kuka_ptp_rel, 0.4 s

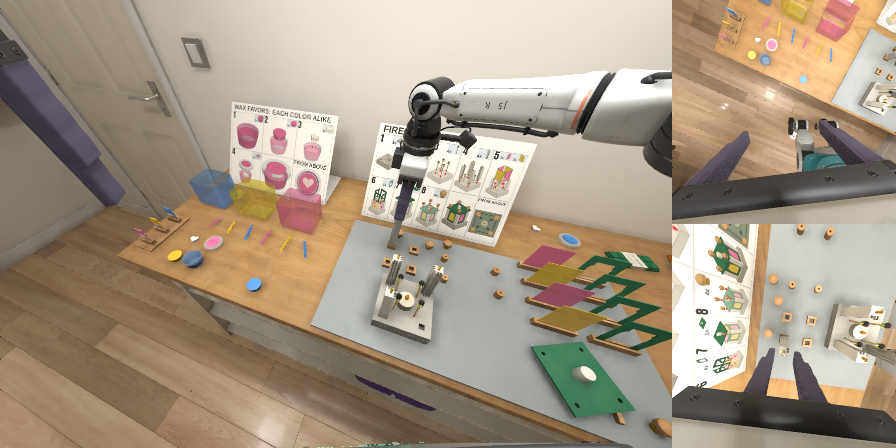R joints 106 25 -115 69 -70 79 -30, 571 -186 156, -1 0 -100, -93 37 1, 34. L joints 156 57 -118 108 -49 108 -121, 331 290 403, 0 0 -100, 18 -98 0, 128. Torso joints 372. Base. Camera 151 -3 542, 70 -3 -72, -4 -100 0

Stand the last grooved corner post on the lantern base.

R: PTP_REL {A1 -1.22, A2 -0.06, A3 -0.26, A4 -0.05, A5 -0.63, A6 -1.16, A7 0.08}
L: PTP_REL {A1 -0.07, A2 -0.11, A3 0.00, A4 -0.09, A5 0.00, A6 -0.03, A7 -0.02}
